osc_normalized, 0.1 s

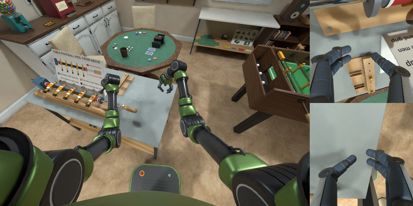R 672 -38 901, 2 -4 -100, -7 -100 4, 21, tips 0 -20 145, 12 18 146, -12 18 146. L 657 393 855, 12 15 -98, 48 86 19, 43, tips 0 31 145, 12 -30 146, -12 -30 146. Base. Camera 107 6 1543, 57 4 -82, 6 -100 0

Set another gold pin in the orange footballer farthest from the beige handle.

[0.000, -0.002, 0.000, 0.000, 0.000, 0.000, 0.67, 0.000, 0.000, 0.000, 0.000, 0.000, 0.000, 0.000, 0.000, 0.000, 0.000, -0.003, 0.001, 0.000, 0.000, 0.000, 0.31, 0.000, 0.000, 0.000, 0.000, 0.000, 0.000, 0.000, 0.000, 0.000, 0.000, 0.006, -0.003]
